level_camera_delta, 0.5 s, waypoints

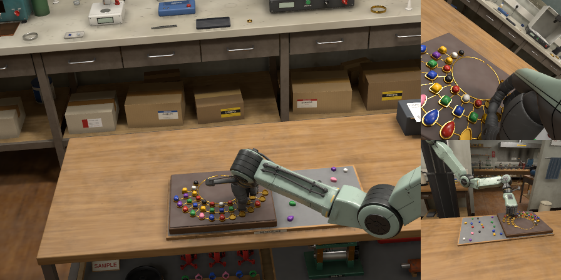R 4 1170 1410, -1 100 1, 3 -1 100, 0, tips 23 48 127, 27 63 129, 8 52 80, -13 49 71. Camera 1216, -4 56 83, 100 7 0

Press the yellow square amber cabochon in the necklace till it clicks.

R545495507499509498508t499488502i497513501m500500510r500499508
